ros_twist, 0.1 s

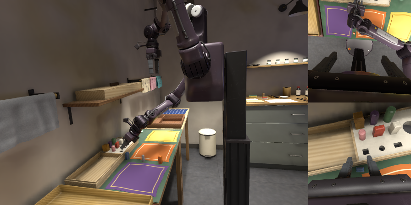R 528 49 86, 64 -8 -76, -13 -99 0, 35. L 307 21 527, 0 0 -100, 0 -100 0, 110. Base. Camera 39 978 519, 28 -95 -17, -96 -27 -7

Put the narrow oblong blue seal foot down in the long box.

right_twist: {linear: {x: -0.041, y: 0.005, z: -0.012}, angular: {x: 0.00, y: 0.00, z: 0.00}}
right_gripper: {position: 0.035}
left_twist: {linear: {x: 0.000, y: 0.000, z: 0.000}, angular: {x: 0.00, y: 0.00, z: 0.00}}
left_gripper: {position: 0.110}
cmd_vel: {linear: {x: 0.000, y: 0.000}, angular: {z: 0.00}}
